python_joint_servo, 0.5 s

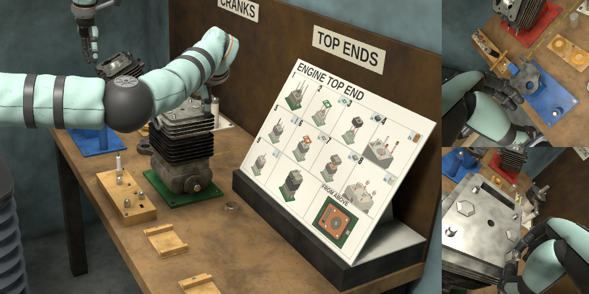R joints 82 44 -58 66 124 -77 -14, 618 -110 991, -1 0 -100, 35 94 -1, 8, tips 14 25 91, 15 54 92, 6 37 62. L joints 119 73 -104 112 -107 104 -67, 455 229 1047, -1 -42 -91, 0 -91 42, 32, tips 13 -16 105, 20 -61 105, 5 -62 105. Torso joints 239. Base. Camera 96 -1165 1477, 42 79 -44, 89 -46 2
right.servo_j([1.435, 0.774, -1.019, 1.153, 2.163, -1.353, -0.247])
right.gripper.move(0.008)
right.move_thumb(0.014, 0.025, 0.091)
right.move_index(0.015, 0.054, 0.092)
right.move_middle(0.006, 0.037, 0.062)
left.servo_j([2.079, 1.281, -1.808, 1.950, -1.863, 1.816, -1.168])
left.gripper.move(0.032)
left.move_thumb(0.013, -0.016, 0.105)
left.move_index(0.020, -0.061, 0.105)
left.move_middle(0.005, -0.062, 0.105)
torso.move(0.239)
base.move(0.000, 0.000, 0.000)

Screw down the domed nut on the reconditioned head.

right.servo_j([1.432, 0.750, -0.994, 1.113, 2.200, -1.407, -0.316])
right.gripper.move(0.005)
right.move_thumb(0.014, 0.027, 0.091)
right.move_index(0.015, 0.050, 0.091)
right.move_middle(0.006, 0.037, 0.061)
left.servo_j([2.080, 1.283, -1.808, 1.955, -1.863, 1.817, -1.165])
left.gripper.move(0.033)
left.move_thumb(0.012, -0.016, 0.105)
left.move_index(0.020, -0.061, 0.106)
base.move(0.000, 0.000, -0.001)
